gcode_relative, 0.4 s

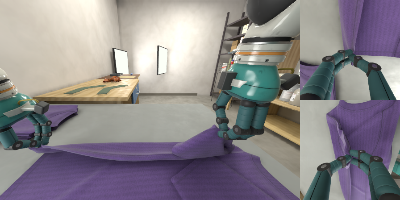R 395 -175 138, 10 0 -99, -99 -2 -10, 0, tips 0 -5 142, 12 7 144, -12 7 144. L 431 319 74, 20 0 -98, -98 -1 -20, 0, tips 0 6 145, 12 -2 147, -12 -3 146. Base. Head 0 20. Camera 201 0 283, 94 0 -34, 0 -100 0

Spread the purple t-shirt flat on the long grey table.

T1 G91 G1 X-31.5 Y0.2 Z-28.5 A-0.1 B-2.7 C0.0 S0.0
T2 G91 G1 X-12.1 Y-0.3 Z-8.4 A0.1 B-4.6 C-0.1 S0.0
